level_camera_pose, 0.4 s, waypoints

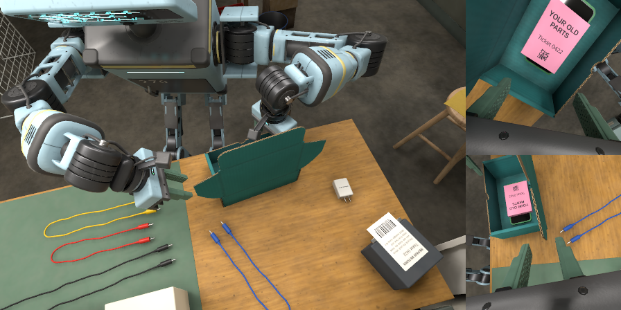R -148 563 243, 52 84 16, 33 -2 -94, 35. L 64 647 410, 0 100 0, -64 0 77, 89. Base. Camera 763, -6 87 50, 100 7 0
R463641311552584516533498406035 L516662353500600500436500577089 B500500500

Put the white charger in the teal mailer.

L540660358500600501407500536063
